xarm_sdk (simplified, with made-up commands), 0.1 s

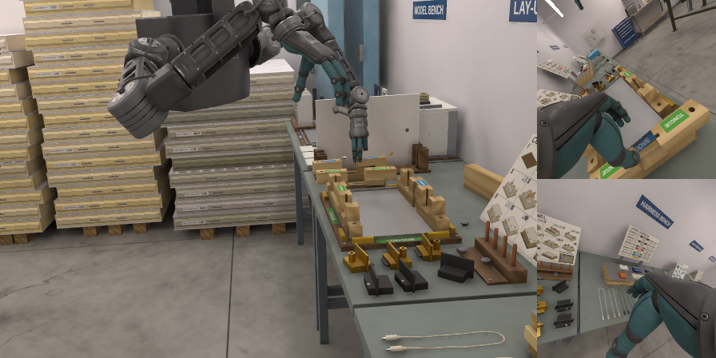R 581 -258 484, 0 0 -100, 100 0 0, 96, tips 15 -12 123, 21 106 124, 4 106 125, -13 107 122. L 268 479 141, 3 0 -100, -54 84 -2, 54, tips 15 -12 124, 24 -81 125, 6 -81 125, -10 -40 66. Base. Camera 1168 -1196 657, -59 75 -30, 80 60 -6
right.set_servo_cartesian([581.1, -257.8, 483.7, 180.0, -0.1, 90.0])
right.set_gripper_position(850)
right.move_thumb(14.9, -12.0, 123.1)
right.move_index(21.1, 105.6, 124.2)
right.move_middle(3.9, 106.3, 125.3)
right.move_ring(-12.5, 106.7, 121.6)
left.set_servo_cartesian([267.8, 478.7, 141.3, -179.1, 1.2, -147.2])
left.set_gripper_position(478)
left.move_thumb(14.7, -12.5, 124.4)
left.move_index(23.8, -81.4, 125.3)
left.move_middle(6.3, -81.4, 125.3)
left.move_ring(-9.9, -40.4, 65.7)
base.move(0.0, 0.0, 0.0)

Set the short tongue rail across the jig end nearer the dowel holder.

right.set_servo_cartesian([581.1, -257.9, 483.7, 180.0, 0.0, 90.0])
left.set_servo_cartesian([256.9, 481.7, 124.7, -179.9, 0.4, -144.4])
left.set_gripper_position(481)
left.move_thumb(14.8, -12.2, 124.4)
left.move_index(23.8, -81.6, 125.3)
left.move_middle(6.3, -81.5, 125.3)
left.move_ring(-9.9, -40.4, 65.8)
